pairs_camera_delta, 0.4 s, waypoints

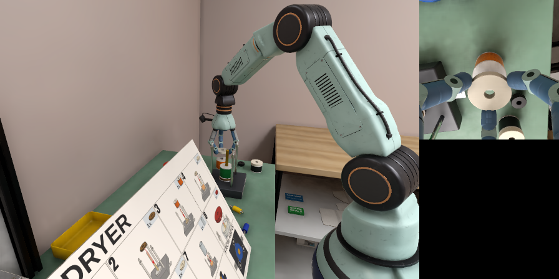R 51 39 957, -2 94 34, 81 -18 55, 42, tips 0 -29 146, 26 15 146, -25 14 146. Base. Camera 448, 3 -94 -35

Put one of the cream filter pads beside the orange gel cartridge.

position x=+0 y=+31 z=+10 rotation rx=+0.1 ry=-0.1 rz=+0.1 grip=-15 thumb thumb_x=+0 thumb_y=+7 thumb_z=-2 index index_x=-9 index_y=-5 index_z=-3 middle middle_x=+9 middle_y=-5 middle_z=-3 | base forward=+0 left=+0 turn_left=+0.0
